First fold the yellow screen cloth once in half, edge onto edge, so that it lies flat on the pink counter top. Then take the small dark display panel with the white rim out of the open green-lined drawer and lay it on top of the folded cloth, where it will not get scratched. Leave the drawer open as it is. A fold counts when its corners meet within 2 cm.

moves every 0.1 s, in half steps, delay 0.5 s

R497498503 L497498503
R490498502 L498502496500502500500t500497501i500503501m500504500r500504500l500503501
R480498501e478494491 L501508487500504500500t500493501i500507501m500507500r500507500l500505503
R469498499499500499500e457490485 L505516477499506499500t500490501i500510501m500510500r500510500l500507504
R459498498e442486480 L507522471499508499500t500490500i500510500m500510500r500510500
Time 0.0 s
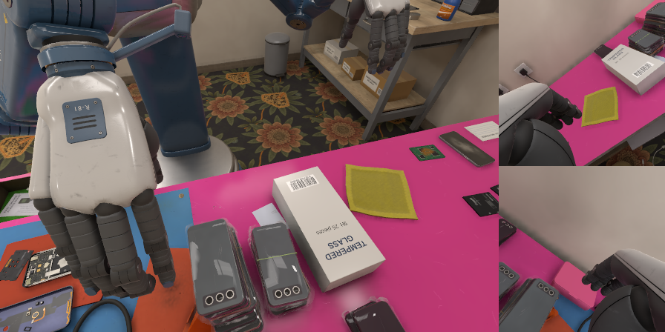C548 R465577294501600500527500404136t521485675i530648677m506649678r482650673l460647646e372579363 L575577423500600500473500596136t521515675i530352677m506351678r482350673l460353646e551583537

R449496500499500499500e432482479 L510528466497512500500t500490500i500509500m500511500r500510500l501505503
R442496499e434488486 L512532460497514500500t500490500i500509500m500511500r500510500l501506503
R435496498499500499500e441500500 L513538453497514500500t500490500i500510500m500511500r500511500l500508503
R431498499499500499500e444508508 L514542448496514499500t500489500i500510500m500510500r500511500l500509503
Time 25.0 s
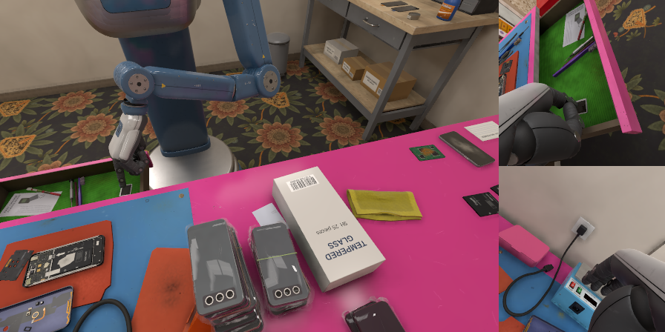C548 R394577290503599490527490404136t521484675i530648677m506649678r482650673l460647646e304579376 L419647381533594502575473561000t540382623i532331667m509438605r486443594l470446586e507616455

L501508501
L500508503
L500510503i500499499
L501498501i501496498
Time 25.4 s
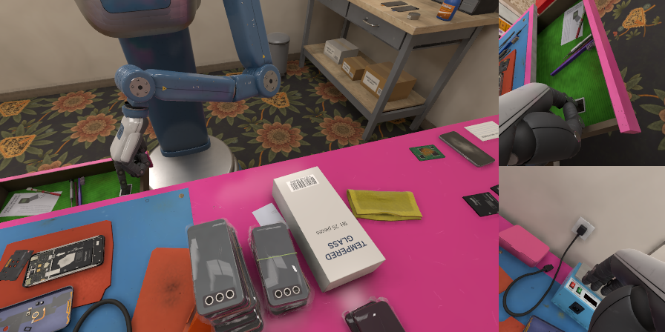C548 R394577290503599490527490404136t521484675i530648677m506649678r482650673l460647646e304579376 L419649381533594502575472561000t540382623i532331667m509438605r486443594l470446586e508616456

Li503494496
hold
Li502494496
Li501493496
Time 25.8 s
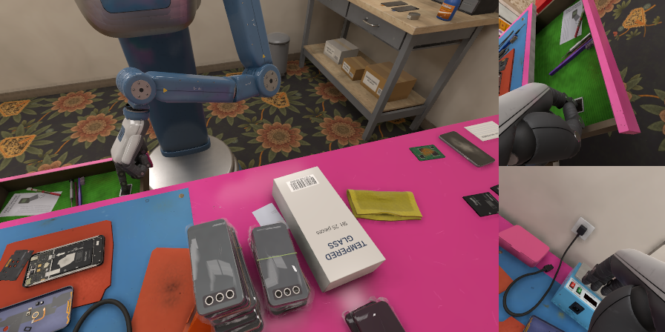C548 R394577290503599490527490404136t521484675i530648677m506649678r482650673l460647646e304579376 L419651380532595502575473561000t540382623i531330667m509438605r486443594l470446586e508616457

Li500493496
Li499494496
Li498500500
L500500503i499506504
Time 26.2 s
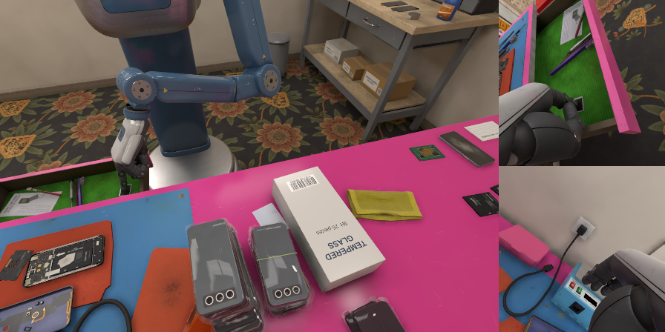C548 R394577290503599490527490404136t521484675i530648677m506649678r482650673l460647646e304579376 L419651380532595502575473561000t540382623i533330667m509438605r486443594l470446586e508616457

Li500507504
Li500507504
Li501508504
L503500503i501509505
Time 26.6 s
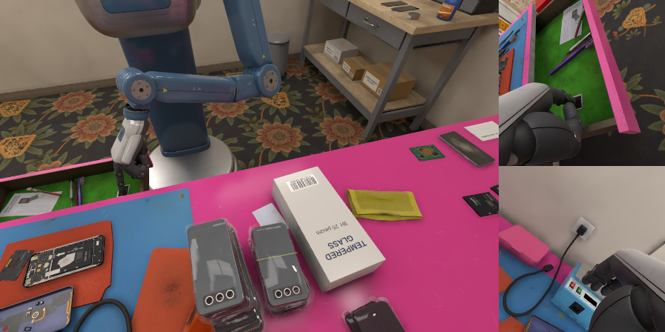C548 R394577290503599490527490404136t521484675i530648677m506649678r482650673l460647646e304579376 L419651380533594502575473561000t540382623i533323662m509438605r486443594l470446586e508616457

Li502507504
Li501507504
Li501501501
L494502503i501497498
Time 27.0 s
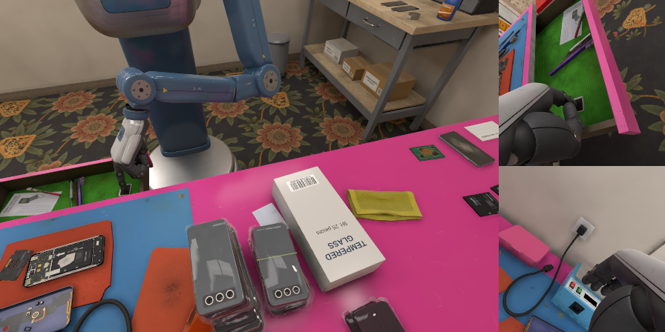C548 R394577290503599490527490404136t521484675i530648677m506649678r482650673l460647646e304579376 L419651380532595502575473561000t540382623i532330667m509438605r486443594l470446586e508616457

L482502505i501493496
L469500507i500493496
L461500508i500493496
L462500506i500493496
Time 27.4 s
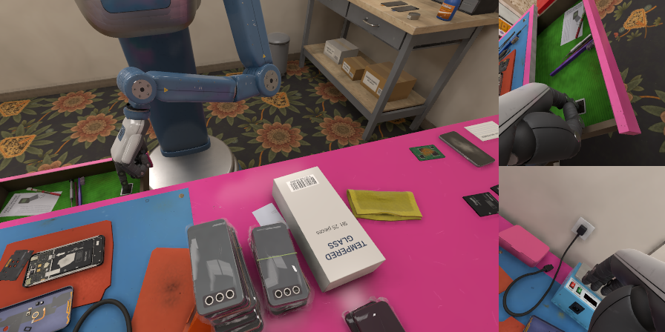C548 R394577290503599490527490404136t521484675i530648677m506649678r482650673l460647646e304579376 L419651380532595502575474561000t540382624i533335670m509438605r486443594l470446586e508616457

L469500507i501494496
L482492505i502494496
L494482503i502500500
L500474500i501505503
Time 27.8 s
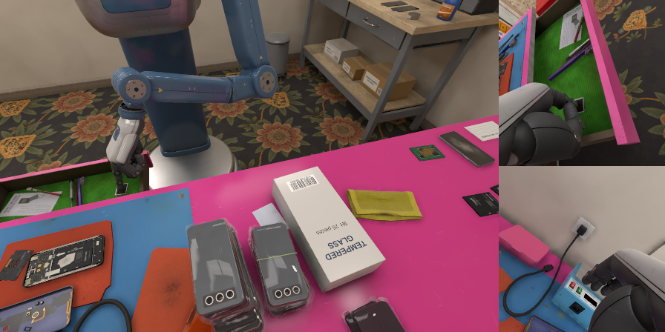C548 R394577290503599490527490404136t521484675i530648677m506649678r482650673l460647646e304579376 L414651381532595502575473561000t540382624i532331668m509438605r486443594l470446586e505617457

L501468501i499507504
L500472503
hold
hold
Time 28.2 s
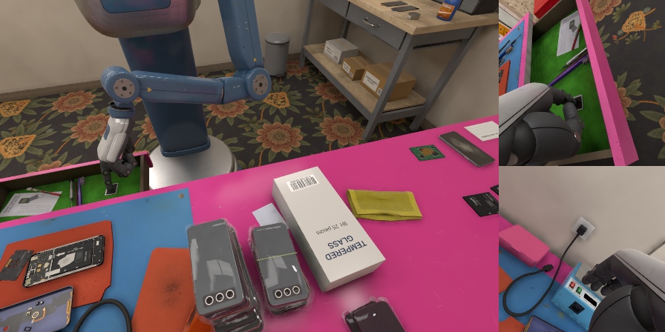C548 R394577290503599490527490404136t521484675i530648677m506649678r482650673l460647646e304579376 L408650382533594502575473561000t540382623i533324663m509438605r486443594l470446586e499618455

L500498500501502501500t499507507i494514507l500499499
L497494497500504503500t491553529i489534511
L490492493500506506500t483585530i490534509
L485492489500508508500i495525504
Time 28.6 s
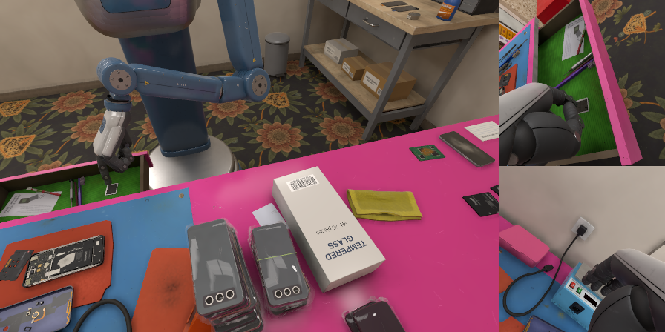C548 R394577290503599490527490404136t521484675i530648677m506649678r482650673l460647646e304579376 L408645382532595502575473561000t540382623i533330667m509438605r486443594l470446586e498617453

L484494488500508508500i499513501
L484494488499508510500t498511500i500511500
L484496488501510511500i501510500
L487496488501512514500i500510500
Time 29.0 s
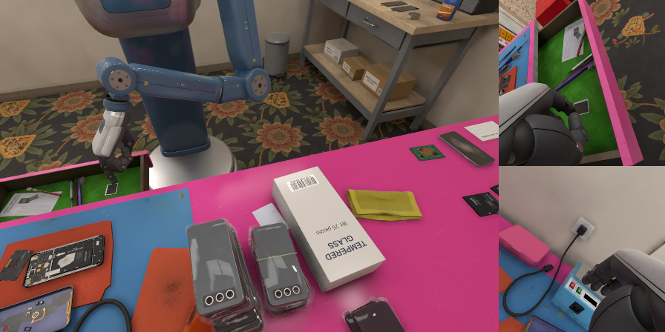C548 R394577290503599490527490404136t521484675i530648677m506649678r482650673l460647646e304579376 L408645381531595502576474559000t535412644i523356677m509438605r486443594l470445585e498617452

L482496487499514516500i500510497
L479498484499514516500i500511491
L476498481502516515500i501510485
L476500481502516515500i502509482
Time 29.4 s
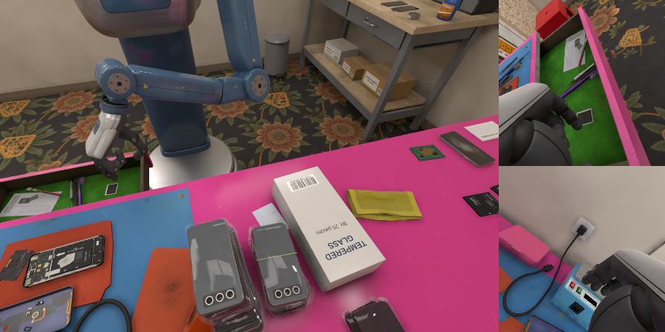C548 R394577290503599490527490404136t521484675i530648677m506649678r482650673l460647646e304579376 L403644378525597500582478554039t523468655i521377678m509438605r486443594l470445585e498616450

L478502483501514517500t500495500i500504502m500500499r500500499l500500499
L481504485499512516500t500501501i500499500m500500501r500499500
L487506488499512516500t500501500i501501494m500500501
L490510491499512513500t499496502i501508494m500500498r500500498l501499499
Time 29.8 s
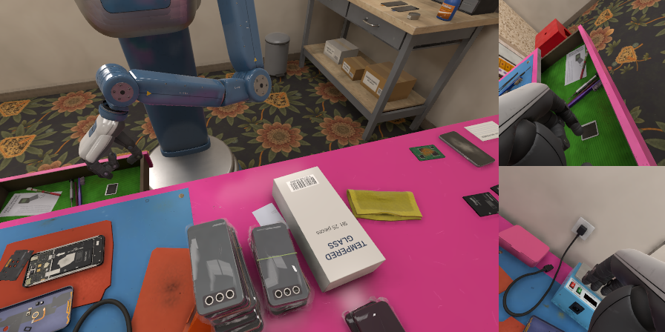C548 R394577290503599490527490404136t521484675i530648677m506649678r482650673l460647646e304579376 L399644374516599499589487544032t524468655i522392671m509438605r486443594l470445585e499616449

L488520492500508508500t501485497i502516494m500501495r500500496l501499496
L487528491500504506500t500501500i500498500m500500501r500500501l501500501
L490532493500502506500t501504499i500495498m500500503
L496530499499502504500t500510500i499491499l500500502
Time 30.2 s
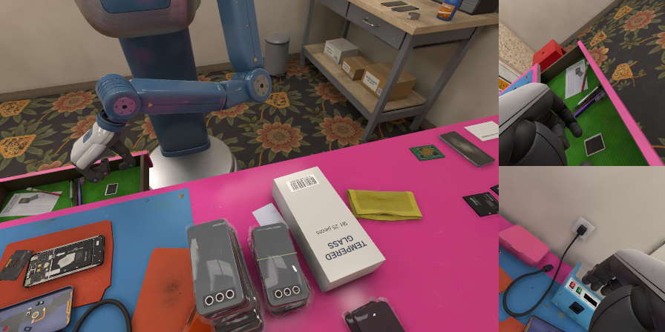C548 R394577290503599490527490404136t521484675i530648677m506649678r482650673l460647646e304579376 L393645370505600499594496534028t523467655i522398664m509438605r486443593l469445584e499614446

L500526503499502504500
L501522501
L501518501499502501500
L501512501499502501500
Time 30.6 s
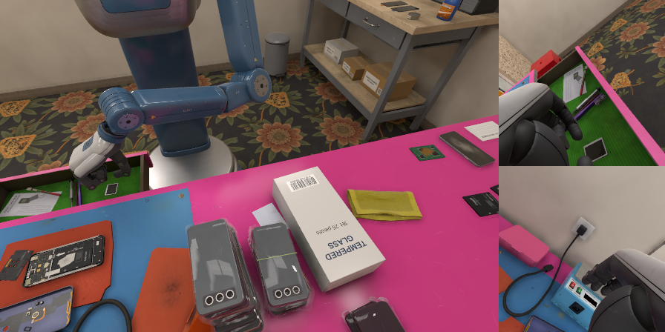C548 R394577290503599490527490404136t521484675i530648677m506649678r482650673l460647646e304579376 L390650368499600499596501529019t524462655i524404658m509438604r486443592l470444583e499614445

L501506501
hold
hold
L500498503
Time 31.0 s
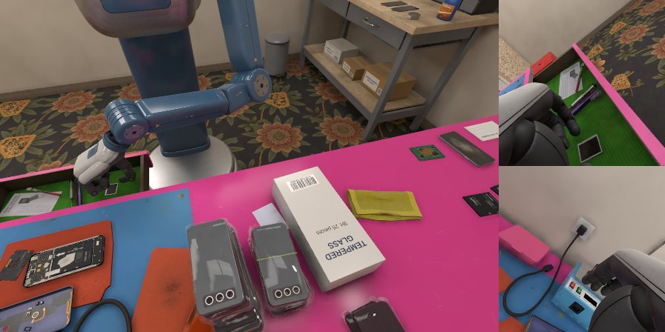C548 R394577290503599490527490404136t521484675i530648677m506649678r482650673l460647646e304579376 L390656368497600499596503528028t524468654i523399656m509438606r486443594l470444584e499615447

L499500501
L494504500
L492504500
L492504500
L493504502
L494504500
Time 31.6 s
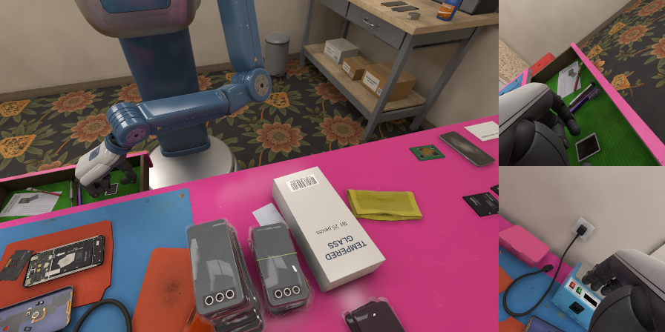C548 R394577290503599490527490404136t521484675i530648677m506649678r482650673l460647646e304579376 L390657368497600499596504527028t524468654i523399656m509438606r486443594l470444584e499615447

L496506499
L497508500
L500508503
L500508503
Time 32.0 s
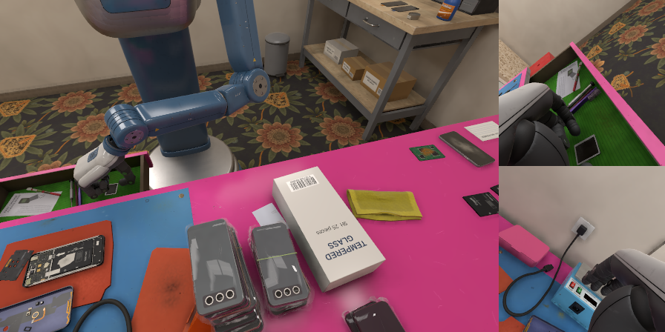C548 R394577290503599490527490404136t521484675i530648677m506649678r482650673l460647646e304579376 L388658367497600499596503527028t524468654i523399656m509438606r486443594l470444584e498615447

L501508501
L501508501
L501498501
Lt499500501
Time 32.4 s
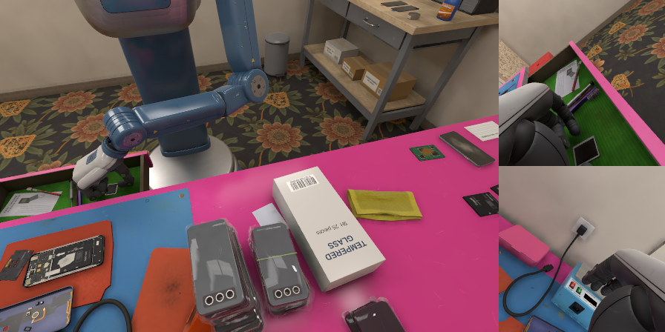C548 R394577290503599490527490404136t521484675i530648677m506649678r482650673l460647646e304579376 L387660367497600499596503527028t524468654i523399656m509438606r486443594l470444584e496615447

hold
hold
hold
Lt500499501
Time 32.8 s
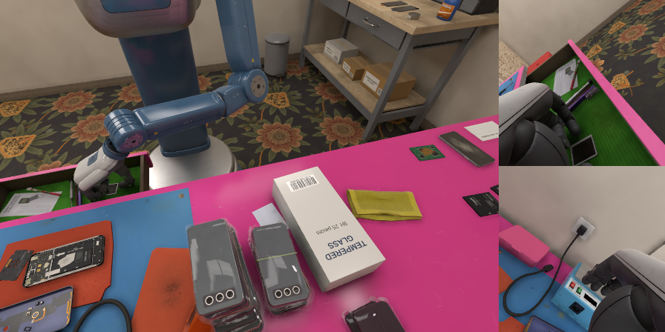C548 R394577290503599490527490404136t521484675i530648677m506649678r482650673l460647646e304579376 L386662367497600499596503527029t524468654i523399656m509438606r486443594l470444584e496616447

hold
hold
L500502503
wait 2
Lt500496500i500502500
L501500501t501493500i501505500
hold
Li501505500
Li500504500
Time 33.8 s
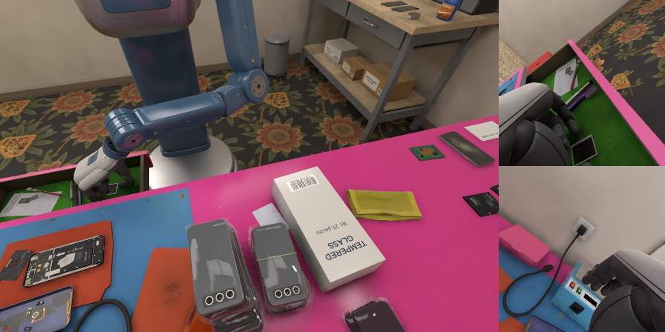C548 R394577290503599490527490404136t521484675i530648677m506649678r482650673l460647646e304579376 L387661367497600499596503527028t523468655i523399656m509438606r486443594l470444584e496616447

Lt500498500i500504500
Lt500498500i500504500
L500498503t500497500i500505500
Lt500497500
Lt500497500i500505500
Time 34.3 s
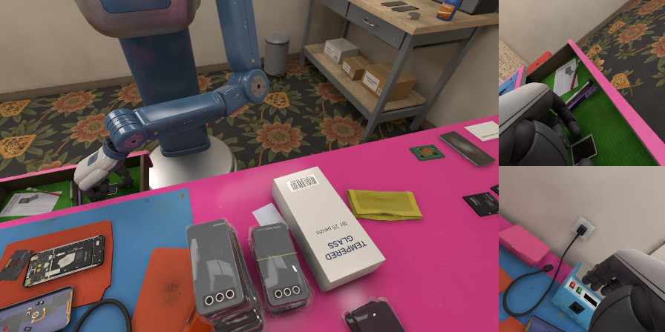C548 R394577290503599490527490404136t521484675i530648677m506649678r482650673l460647646e304579376 L387661367497600499596503527020t524462654i524404656m509438606r486443594l470444584e496615447

Lt500500499i500501500m500500499r500500499
Lt501498499i501503498m500500496r500500496l500500497
L501502501m500501495l501500496
Lt501495499i501504498m500500495r500500496l501499496
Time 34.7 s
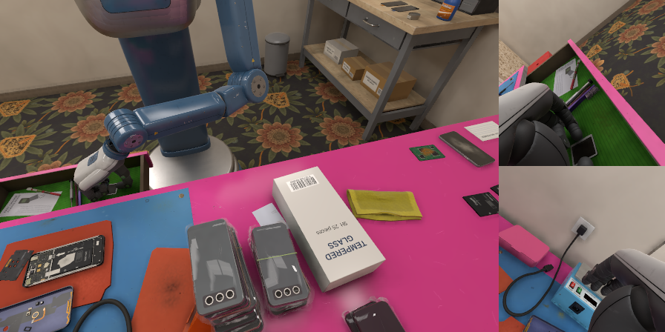C548 R394577290503599490527490404136t521484675i530648677m506649678r482650673l460647646e304579376 L387661367497600499596503527015t524460654i525409656m509438606r486443594l470444584e496616447

Lt500496499m500500495r500500496l501499496
Lm500500496r500500496
Lm500500496r500499496l500499497
Lm500500496r500499496l500499497
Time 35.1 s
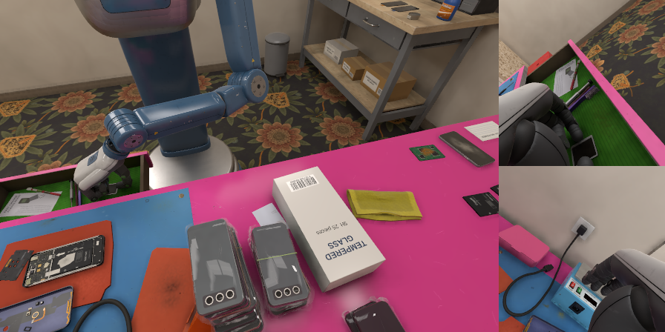C548 R394577290503599490527490404136t521484675i530648677m506649678r482650673l460647646e304579376 L387661367497600499596504527014t524460654i525411656m509438603r486443591l470444582e496616447

hold
Lm500499497r499499497l500499498
hold
L500496503
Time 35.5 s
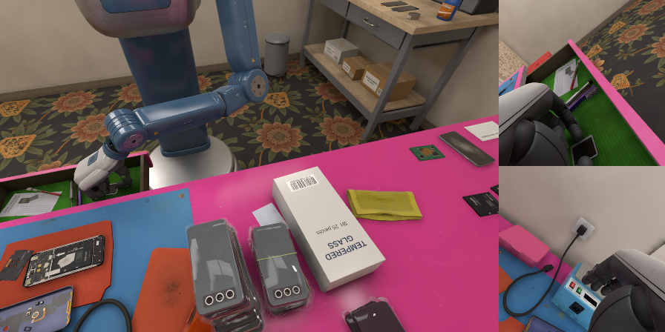C548 R394577290503599490527490404136t521484675i530648677m506649678r482650673l460647646e304579376 L387662367497600499596503527014t524460654i525410656m509439597r486443586l470443578e496616447

L500490503m500499499r500498499
L501482501
L501472501
L501464501
L501456501
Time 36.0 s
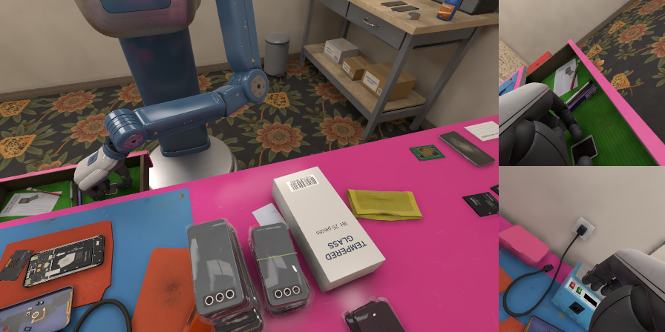C548 R394577290503599490527490404136t521484675i530648677m506649678r482650673l460647646e304579376 L387662367497600499596503527015t524460654i525410656m509437592r486441582l469441574e496616447

L500446500
L500432503
L500416503
L504402501
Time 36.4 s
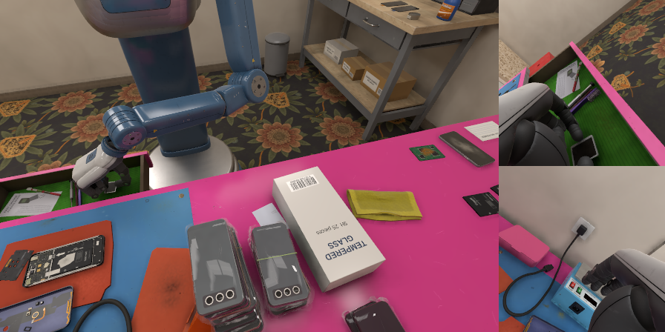C548 R394577290503599490527490404136t521484675i530648677m506649678r482650673l460647646e304579376 L387658367497600499596504527015t524460654i525411656m509437591r486440581l469441574e497615447

L513396501
L533398503e511480464
L553412505503496500500e523484478
L563438505503486500500e534490498
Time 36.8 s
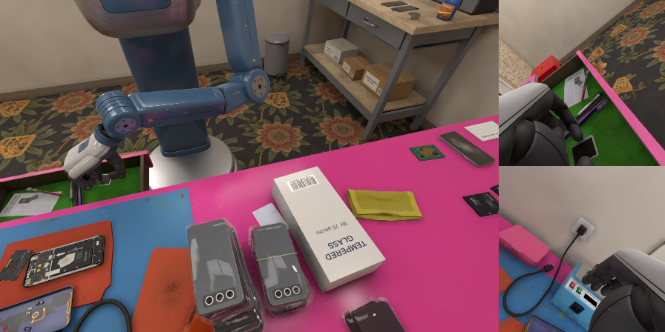C548 R394577290503599490527490404136t521484675i530648677m506649678r482650673l460647646e304579376 L387647367496600498596504527015t524460654i525411656m509437591r486440581l469441574e497614444

L571464505501474499500e553490513
L587480506501468499500e564496531
L601490505501466499500
L608494506501468499500
